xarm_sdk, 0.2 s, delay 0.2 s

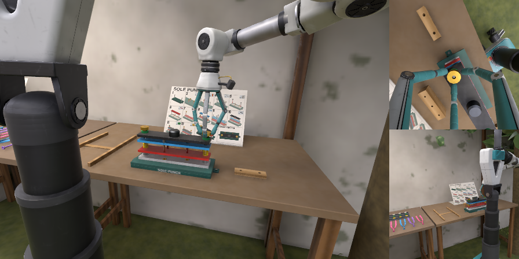R 310 -324 147, 0 0 -100, -33 95 0, 35, tips 0 -24 199, 20 13 200, -21 12 200. Base. Camera -338 -275 351, 96 -1 -29, 0 -100 4
arm.set_servo_cartesian([310.1, -324.1, 147.3, 180.0, 0.0, -161.0])
arm.set_gripper_position(170)
arm.move_thumb(0.0, -23.6, 199.0)
arm.move_index(20.4, 12.9, 199.6)
arm.move_middle(-21.0, 11.8, 199.7)
base.move(0.0, 0.0, 0.0)

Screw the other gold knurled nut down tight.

arm.set_servo_cartesian([309.8, -323.9, 147.1, 180.1, 0.1, -98.8])
arm.set_gripper_position(179)
arm.move_thumb(0.0, -23.9, 198.9)
arm.move_index(21.0, 13.1, 199.6)
arm.move_middle(-21.9, 12.7, 199.7)
base.move(0.0, -0.1, 0.0)
